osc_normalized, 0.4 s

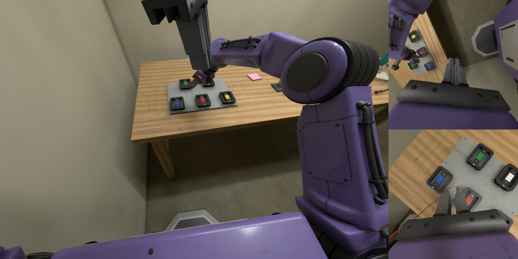R 699 -81 161, 42 40 -82, 77 -64 8, 16. L 341 -48 439, 13 -26 -96, -84 49 -25, 3. Camera 124 -9 537, 61 -8 -79, -12 -99 0

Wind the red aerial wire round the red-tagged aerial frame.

[-0.213, -0.033, 0.250, -0.001, -0.123, 0.438, 0.66, -0.018, 0.002, 0.007, -0.012, 0.035, -0.019, 1.00]
